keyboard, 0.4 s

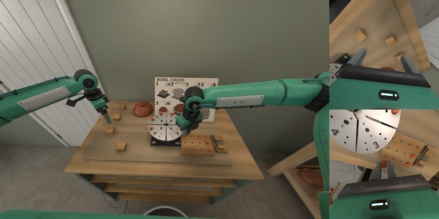R 108 446 328, 0 100 0, 89 0 45, 17. L -323 418 418, 0 100 -1, -69 0 72, 104. Base. Camera 603, 0 66 75, 100 0 0

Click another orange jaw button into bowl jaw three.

R> a56 f9 w13 x17
